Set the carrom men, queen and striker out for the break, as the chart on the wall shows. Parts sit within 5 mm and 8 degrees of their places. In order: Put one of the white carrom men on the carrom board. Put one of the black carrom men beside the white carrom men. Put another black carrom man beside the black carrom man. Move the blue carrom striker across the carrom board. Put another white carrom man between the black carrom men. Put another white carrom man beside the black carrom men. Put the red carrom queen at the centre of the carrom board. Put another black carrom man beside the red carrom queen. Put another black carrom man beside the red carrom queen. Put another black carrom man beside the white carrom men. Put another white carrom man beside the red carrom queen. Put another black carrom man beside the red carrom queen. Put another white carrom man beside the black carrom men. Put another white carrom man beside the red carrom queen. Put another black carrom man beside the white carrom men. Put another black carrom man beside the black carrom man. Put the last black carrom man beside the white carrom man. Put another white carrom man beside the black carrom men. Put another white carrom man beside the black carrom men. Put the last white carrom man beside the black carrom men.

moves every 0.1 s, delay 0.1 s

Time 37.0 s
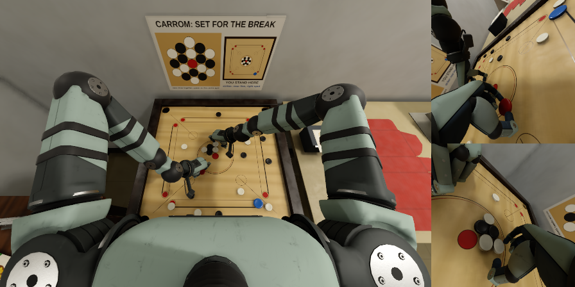C562 R505665339499600501418498557021t513516591i514562591m506537558r492534553e574566312 L487664307499600500424500435015t514480590i515442591m506463557r492466551e434558311 E500562

R532494485500514500500r500500503 L517499521500507500500
R535498484500515500500e532500488 L516500522501506500500m500499498r500499498
R536499483500516500500e530501487 L516500521501506500500
R535500483500515500500e526500487 L516500521500506500500
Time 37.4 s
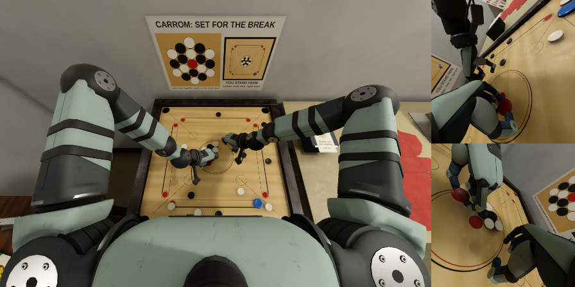C562 R520664333499600501433498574020t513517590i514562591m506536562r492534555e586564307 L494665317499600501418500443015t514480590i514442591m506462555r492465549e440555312 E500562

R531502485500514500500e522503488 L514502519500506499500
R527505487500512499500e520505489 L512505517500505499500
R520508489500509499500m500500501 L508508512500504500500
R513508493500506500500 L505508508
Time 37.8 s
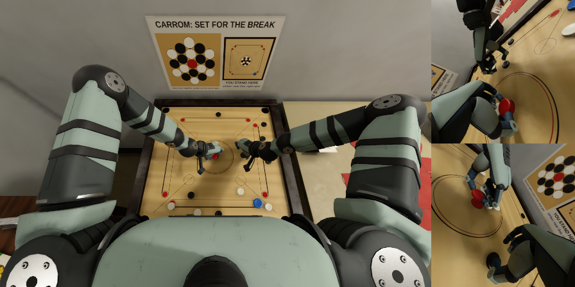C562 R532667328499600502447498585020t513517590i514562591m506536562r492534555e595567303 L500667325500600500414500449015t514480590i514442591m506462554r492465549e444558313 E500562

R506505495500503500500 L502505503501501500500
R501501498
hold
hold
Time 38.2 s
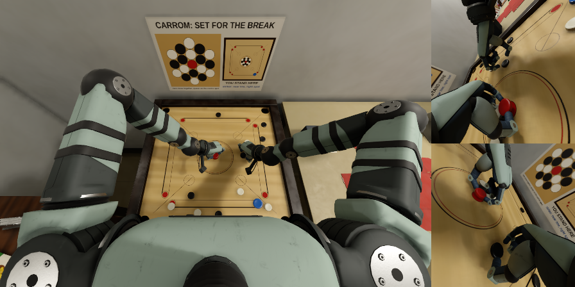C562 R534668327499600501450498586020t513517590i514562591m505536563r492534555e597568302 L500669325500600501413500450015t514480590i514442591m506462554r492465549e444559313 E500562

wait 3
R499499500
hold
R499499499
hold
hold
R499502499 L500504500
R498505499499500499500 L499508500
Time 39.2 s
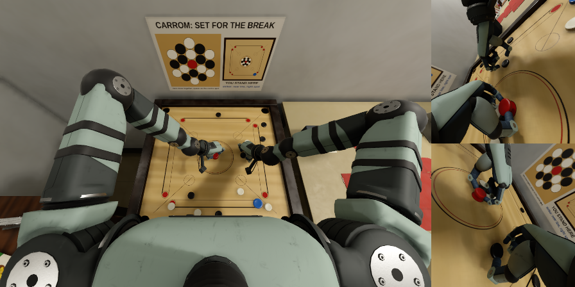C562 R533668327499600501450498586020t513517590i514562591m505536563r492534555e596568302 L500669326500600501414500450015t514480590i514442591m506462554r492465549e444560313 E500562

R498508499 L499508500499500499500
R499509499500500500500 L498505501
L498502501500500500500
L499501499
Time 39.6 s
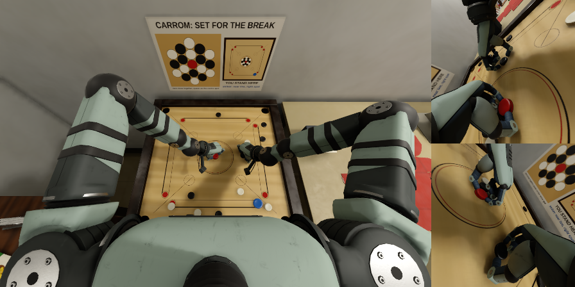C562 R533671327499600501450499586020t513517590i514561591m505536563r492534555e595570303 L500672326500600500414501450015t514480590i514442591m506462554r492465549e444562313 E500562

Ri500501501
hold
hold
L499501497
L499501496
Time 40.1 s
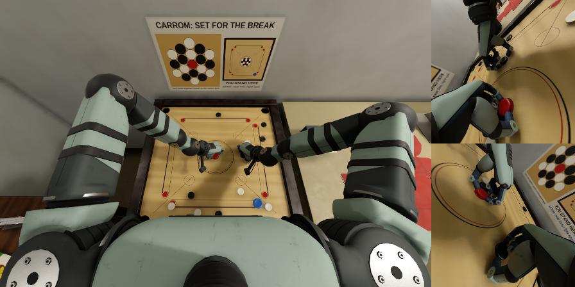C562 R533671327499600501450499586020t513517590i514562591m505536563r492534555e595570303 L500672326500600501414501450015t514480590i514442591m506462554r492465549e444562314 E500562

Ri499502502
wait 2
R501503499t501503500i500497501 L499500498t500498500i500502500
Rt501505500i501495500 L499500498500500501500t500499500i500501500
R501503499499500499500 Lt500501500i500499500
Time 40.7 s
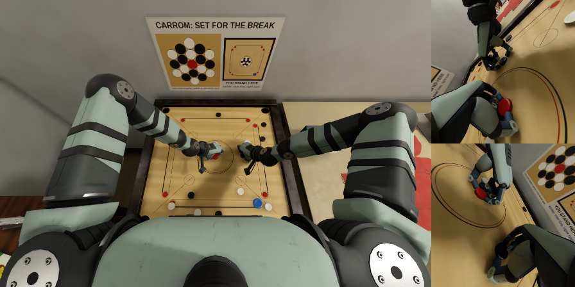C562 R533671328499600501450498586018t514518590i514560591m505536563r492534555e595571303 L500672326500600501414500450015t514480591i514442591m506462554r492465549e445562314 E500562

R501502498t500501500i500500501
R501498498i500499500m500500499r500500499 Lt500502500i500499500
R501493498t500502499i500497499m500500497r500500497 Lt500502500i500498500
R497489500500502500500 L499497499t500503500i500497500
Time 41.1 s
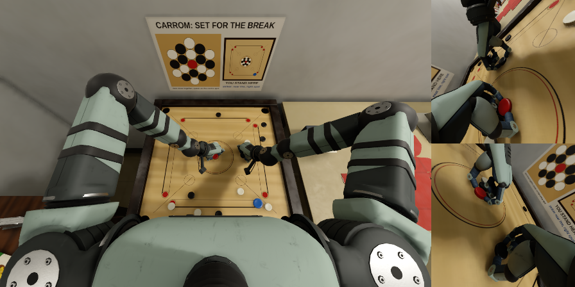C562 R533671327500600500450499586016t514519590i514559591m506536562r492534555e595569303 L500672326499600501414500450017t514481590i514441591m506462554r492465549e445562314 E500562

R493487500500504500500t500504499i500496499m500500497 L499494498i499497500
R488486500500506500500m500500497r500500498 L496490493500502500500m500501502r500501502
R484488501500508500500i501496499r500500498 L492487485500505500500m500501504r500501504
R482493502500510499500m500500497r500500498 L487487477500508500500i500500501m500501506r500501505
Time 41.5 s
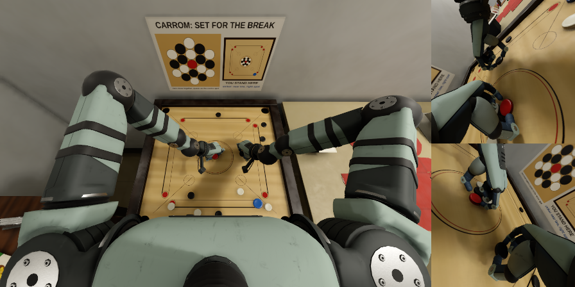C562 R529665327499600500456499590015t514520590i514558591m506536558r492534552e590566305 L499669323499600500412499452021t514484590i514438591m506463555r492466550e443558313 E500562

R481497501500511499500r500500498 L483490470500510499500m500500505r500500504
R480499501501511500500 L480494465500511499500m500500504r500500503e479496497
R480499502501511500500m500501498r500501498 L479498462500512500500e479501497
R481499502500511500500 L479499462500513500500e480503497
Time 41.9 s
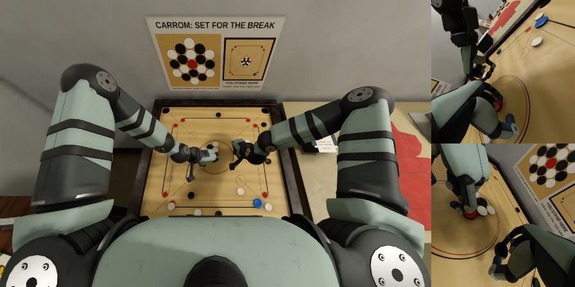C562 R522664328499600501471499596015t514520590i515558591m506536556r492534550e577567311 L492665310500600501406500466021t514484590i514438592m506463561r492466554e435555311 E500562

R481499501500511500500 L479499461500513500500m500500501r500500501e481504497
R481499501501511500500 L479500461500513500500e482505497
R482500501501511500500 L479501461499513500500e482508496
R483502501500510500500 L481503465499512500500e483508497
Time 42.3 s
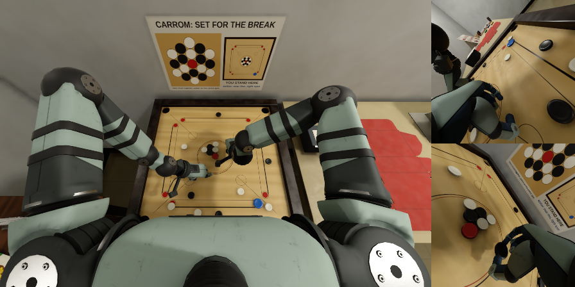C562 R513664329499600501487499599015t514520590i515558591m506537554r492535549e563571315 L483665293500600501401500485021t514484590i514438592m506463562r492466555e427558310 E500562

R486505500500509500500 L484505470500510500500e485512497
R490507500500506500500 L489507477500508500500
R493508500500504499500 L493508484500505500500
R497505500 L496505492500503501500
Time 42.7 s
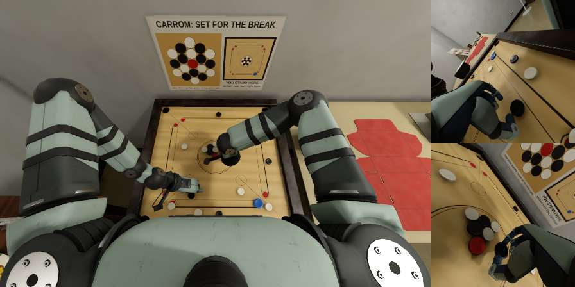C562 R508666330499600500498500600015t514520590i515558591m506537554r492535549e554575315 L477667282500600500400500499021t514484590i514438592m506463562r492466556e422563309 E500562

hold
L501500499500500500500
hold
hold
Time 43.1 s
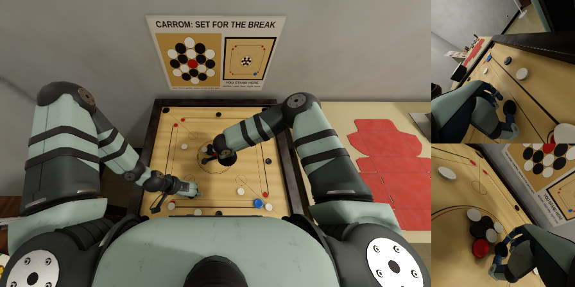C562 R507667330500600500499500600015t514520590i515558591m506537554r492535549e553575315 L476668280500600500400500500021t514484590i514438592m506463562r492466556e422564309 E500562

hold
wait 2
R502500499
hold
hold
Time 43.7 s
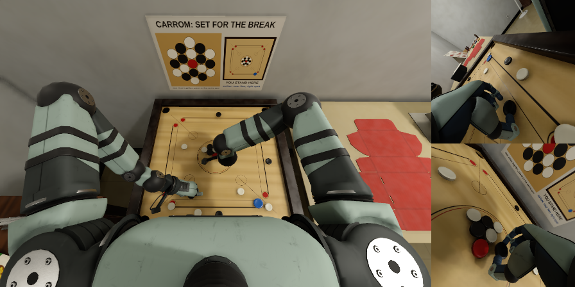C562 R507667330500600500499500600015t514520590i515558591m506537554r492535549e554575315 L476668281500600500400500500021t514484590i514438592m506463562r492466556e422564309 E500562

hold
R499504499501500501500 L500502499
R499509498 L499505499
R499509498 L499507499
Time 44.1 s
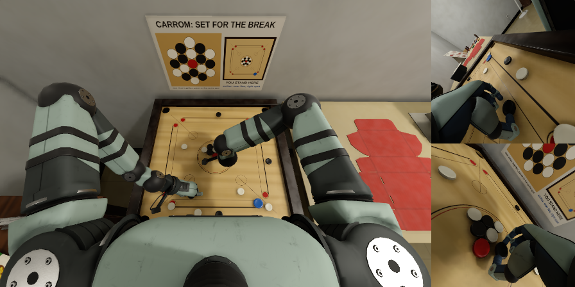C562 R507670330499600501499499600015t514520590i515558591m506537554r492535549e553577315 L476669281500600500400500500021t514484590i514438592m506463562r492466556e422565309 E500562

R498506499 L500508499
L501506499
hold
L500501499500500501500
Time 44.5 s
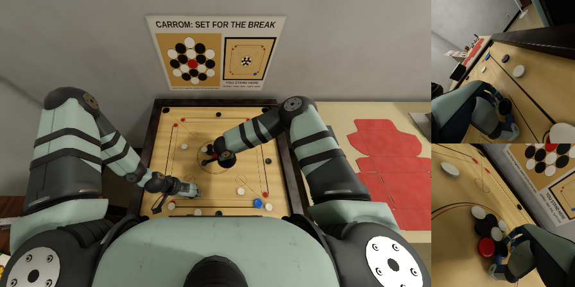C562 R506671330499600501499499600015t514520590i515558591m506537554r492535549e553578315 L476671281501600500400501500020t514484590i514439591m506463562r492466556e422567309 E500562

hold
Li500499501
Rt501502500i500497500r500501500 Lt500498500i500501501
Rt500501500i500499500r500501500 L499502499t500495500i500504501
R500500499499500500500t500499500i500501500r500499500
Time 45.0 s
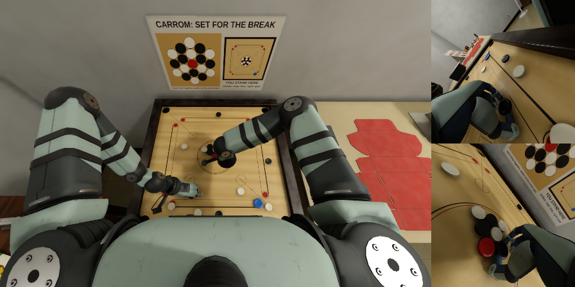C562 R506671330499600501499499600015t514520590i515558591m506537554r492535548e553578315 L476671281500600500400500500019t514483590i514439591m506463562r492466556e422567309 E500562

Rr500499500 Li500504501
Rt500499500i500501500 Lt500500499i500501500
Rt500498500i500501500 L499498499t500498499i500503499m500500498r500500498
R501499499t500497500i500502500 L500493500m500500497
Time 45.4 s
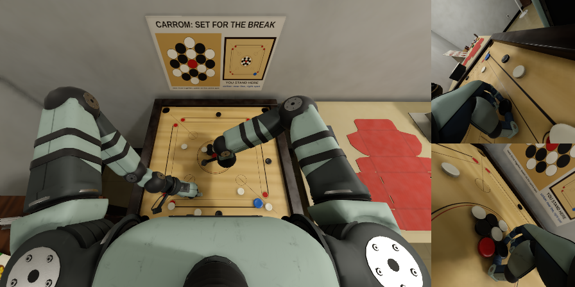C562 R506671330499600500499500600017t514519590i515559591m506537554r492534549e553578315 L476671281500600500400500500016t514481590i514442591m506463562r492466556e422566309 E500562

R501496499t499497500 L502489504500502501500t501496499r500500497
R502493500i499502501 L503487510500504500500i501504499m500500497
R508489504m500499503r500500503 L505487516500505500500m500500497r500500498
R516488509500498500500m500500505r500499505 L507489520500507500500t500497500r500500498
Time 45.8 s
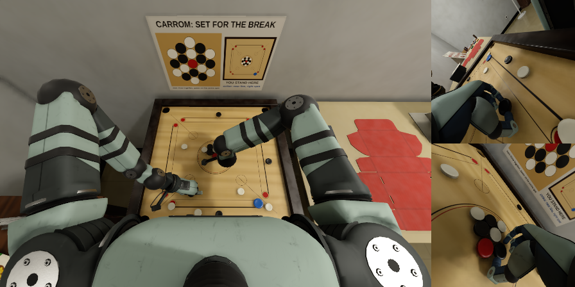C562 R507669330499600500499500600021t513516590i514562591m506537554r492534549e555576315 L476667284500600500400500504015t514480590i514442591m506463559r492466553e425558309 E500562

R525488516500497500500m500499506e536486499 L508493524500508500500m500500497r500500498
R533490522500496500500t501500500m500500505r500500504 L508497526500509500500
R538493526500495500500 L509499527500509500500m500500498r500500498
R541497527500495500500r500500502 L508500527500509500500
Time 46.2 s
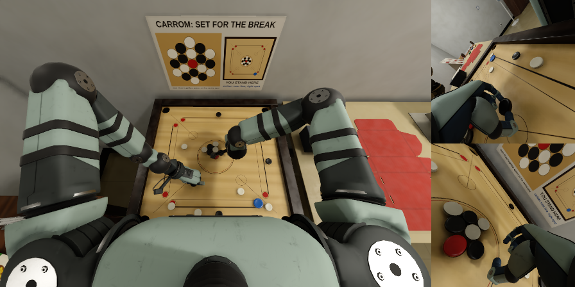C562 R518665339499600501494499600020t513516590i514562591m506536561r492534554e572569313 L479664295500600500401500517015t514480591i515442591m506463555r492466551e432552310 E500562

R542499528500495501500m500500501 L508500526500509500500
R542499529500494501500 L507499527501510500500
R542499529501494500500 L507499527501509500500m500499499r500499499
R542499529501494500500 L508500527500509499500
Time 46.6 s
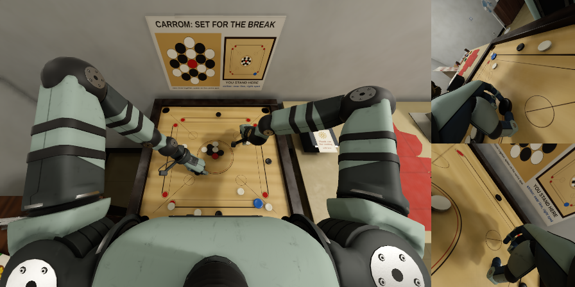C562 R536664352499600501486499599021t514516590i514562591m506536562r492534555e587565307 L482664307499600501405499530015t514480591i515442591m506463555r492466549e437551311 E500562

R542499529500494500500e521503489 L507500527500509499500
R540499529500495500500 L506501526500509500500
R537502525501496500500 L506503523501508500500
R532504522501496500500 L506505520501507500500
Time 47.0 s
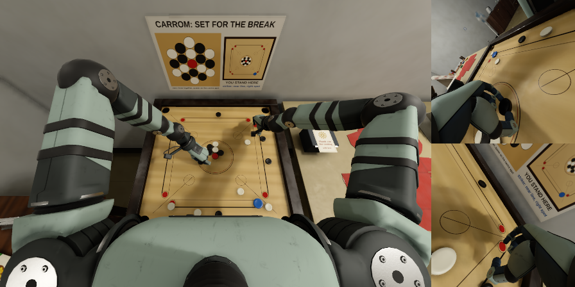C562 R554664365499600501478499598021t514516590i514562591m506536562r492534555e595566303 L485665319500600500410500543016t514480591i515442591m506462554r492465548e442555312 E500562

R524507516500497500500 L504507515500505500500
R515507510500498500500 L502508510500504500500
R507504504 L500505504
hold
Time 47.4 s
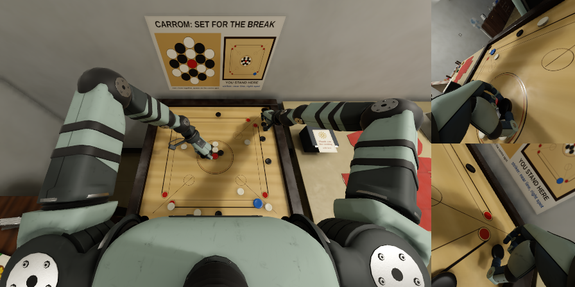C562 R564667372499600501474498597021t514516590i514562591m506536562r492534555e595569303 L487668325500600500413500549016t514480591i515442591m506462554r492465548e444559313 E500562

hold
R499499499
hold
R499500499
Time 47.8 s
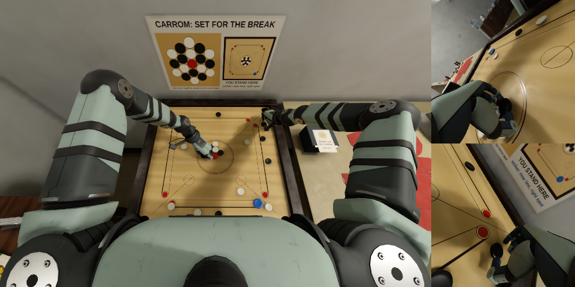C562 R564667372499600501474498597021t514516590i514562591m506536562r492534555e595569303 L487668325500600500413500549016t514480591i515442591m506462554r492465548e444559313 E500562

R499502499500500499500 L497500500
R498504499 L494501500
R498507499 L495504500
R499508499 L498506499
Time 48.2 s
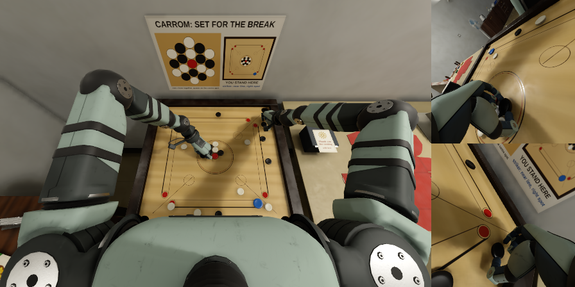C562 R564669372500600501474499597021t514516590i514562591m506536562r492534555e594570304 L485668325500600501413500549016t514480591i515442591m506462554r492465548e443560313 E500562

R500505499 L500506500
L501505501
hold
Rt500500501i500501501
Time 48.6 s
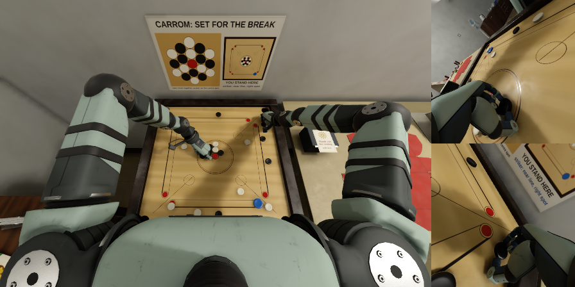C562 R564671372500600502474498597020t514516590i514561591m506536562r492534555e593571304 L486671326500600501413500549016t514480591i515442591m506462554r492465548e444562313 E500562

Ri500502501 L499500499
hold
hold
Ri499502501
Rt499500501
Ri499502502 L499501499
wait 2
L502500499
L505500499
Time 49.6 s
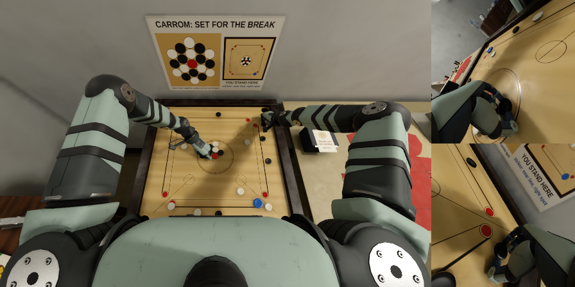C562 R564670372500600502474498597020t513517591i514562592m506536562r492534555e593571304 L486671326500600501413500549015t514480590i515442591m506462554r492465548e444563314 E500562

hold
Rt500500499
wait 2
R500503498t501503500i500497500 Lt500498500i500502500
Rt501504500i501495500 Lt500501500i500501500
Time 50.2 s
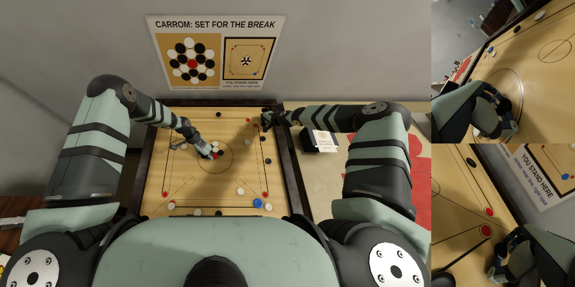C562 R564670373499600502474498597019t513517590i514562591m506536562r492534555e593571304 L487671326500600501413500549016t514480591i515442591m506462554r492465548e445563314 E500562

Rt501504500 Li500499500
Rt500503500i500496500 Lt500501500
R499498497t500501500i500499500 Lt500501500i500498500
R498493497t500502499i500498499m500500498r500500498 Lt500502500
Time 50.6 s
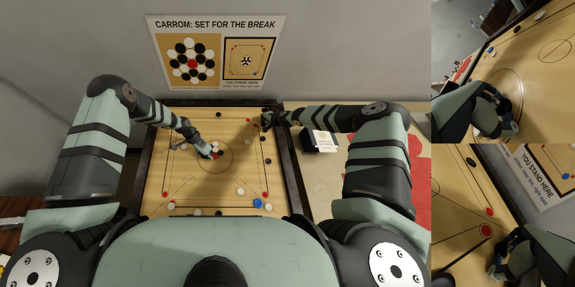C562 R563670372500600502474498597015t514519590i514558591m506536562r492534555e593571304 L487671326500600501413500549017t514481590i515441591m506462554r492465548e445563314 E500562

R494489496500499499500m500500497 L500497499t500503500i500497500
R487486492500498500500t501504499i501496499r500500497 L499493498
R479486487500497500500m500500497 L495489492m500501502r500501502
R473488483500496500500m500500497r500500498 L491487484i499500500m500501505r500501504
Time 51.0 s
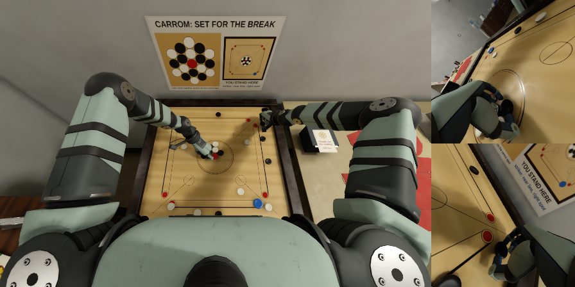C562 R558666369500600501472499596015t514520590i514558591m506536559r492534553e594566303 L486668324500600500413500549021t514484590i515438591m506462554r492465549e444560313 E500562

R469492481500496500500t500503499i500496499r500500498e496495502 L486488475m500501506r500501505
R466497480500496500500m500500497r500500498e492499505 L482490469m500500505r500500505
R465500479500495500500e490500506 L479493464m500500504
R465499479500495500500r500501498e488500507 L478497460
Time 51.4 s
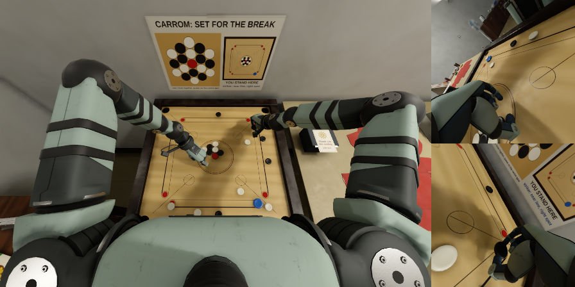C562 R544664360500600501465499594014t514520590i514558591m506536556r492534550e591564305 L479665312500600501413499549021t514484590i514438591m506463561r492466554e440552311 E500562

R465499480500495500500e487500507 L477500459r500500501
R466499480500495500500m500501499 L477500459e484497497
R465500479500495500500 L477499458e484499497
R465500479500495501500r500501499 L477499458e485500497
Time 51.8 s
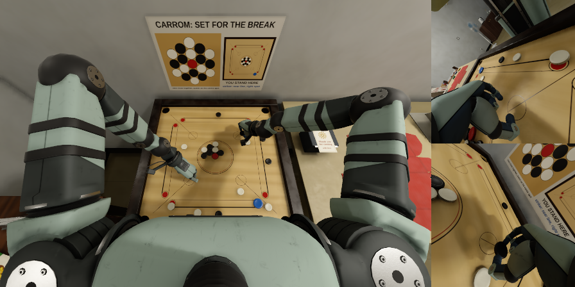C562 R529664352500600501458499591015t514520590i514558591m506537554r492535549e585565308 L470665294500600501413500549021t514484590i514438591m506463562r492466555e434550309 E500562

R466500479500495501500 L477500459e484503497
R467500480500496500500 L478500460e483506497
R470502482500496500500 L480502463e483509498
R474505484500496500500 L483505468e485513499
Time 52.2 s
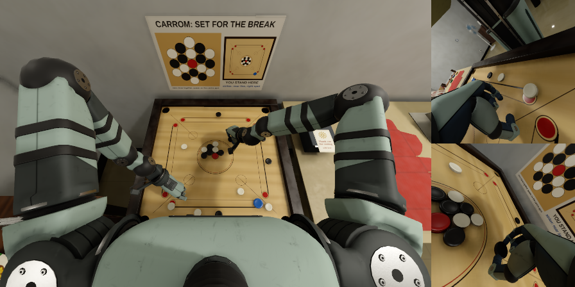C562 R515664343499600501452498588015t514520590i514558591m506537554r492536548e577566311 L460665277500600501413500550021t514484590i514438591m506463562r492466555e426552308 E500562

R481508488500497500500 L487508476e488514500
R487508492 L492508484e491513500
R494504496 L496505492e497507501
R499501498 L499501497500500501500e500502500
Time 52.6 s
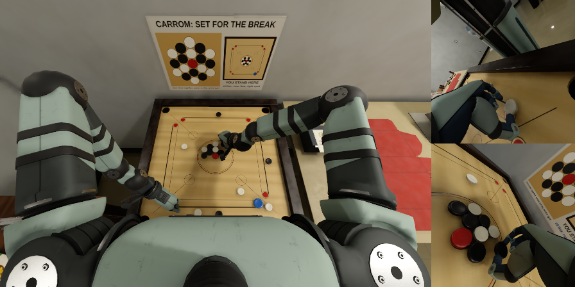C562 R509667339499600501450499587015t514520590i514558591m506537554r492536548e573569313 L456668270500600501413500550021t514484590i514438591m506463562r492466555e423557308 E500562

hold
hold
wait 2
L501500499
hold
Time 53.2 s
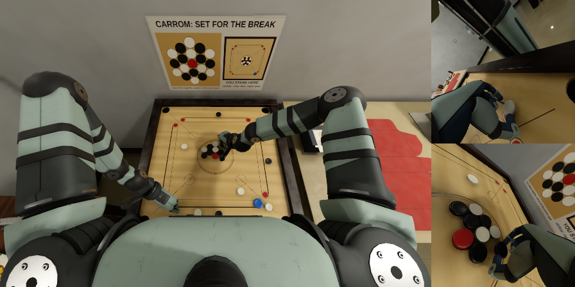C562 R509667339499600501450498587015t514520590i514558591m506537554r492536548e573569313 L456668269500600500413499550021t514484590i514438591m506463562r492466555e422557308 E500562

L501499499
hold
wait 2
R499504498 L500503500
R498508497 L500507500
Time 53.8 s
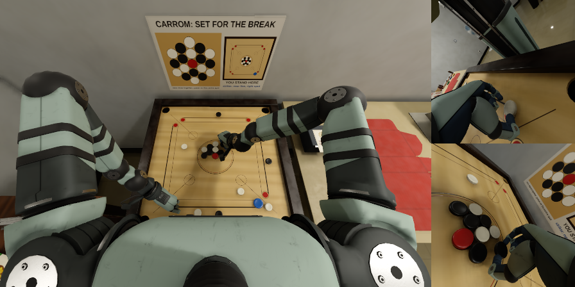C562 R509668339499600501450498587015t514520590i514558591m506537554r492536548e572569313 L456668270500600500413499550021t514484590i514438591m506463562r492466555e423557308 E500562

R498508498 L500509499
R499505499 L500509499
hold
L500502499i500499501
